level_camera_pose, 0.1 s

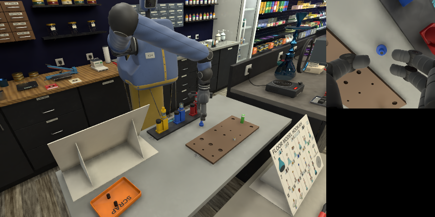R 202 568 923, -1 100 0, 9 0 100, 36, tips 0 -30 159, 15 28 161, -15 28 160. Base. Camera 640, -3 48 88, 100 5 0
R550642481499600500509500600036t500500500i500500500m500500500 B500500500

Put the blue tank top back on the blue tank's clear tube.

R551648481500600500502500600036
